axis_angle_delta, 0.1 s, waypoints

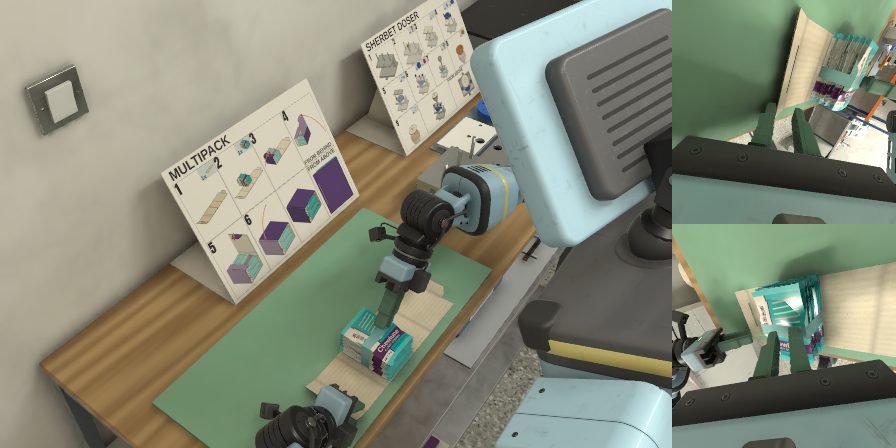R 463 8 85, 0 57 -82, 0 -82 -57, 13. L 415 167 33, 0 -74 -67, 1 -67 74, 22. Base. Camera 72 658 1017, 45 -58 -68, -80 -61 0

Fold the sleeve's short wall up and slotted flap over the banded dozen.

right position: 0.0 0.0 -0.4; rotation: -0.15 -0.36 0.92 0.5; gripper: 1.4
left position: 0.1 -0.3 0.4; rotation: 0.82 -0.50 -0.29 0.7
base: 0.0 0.0 0.0
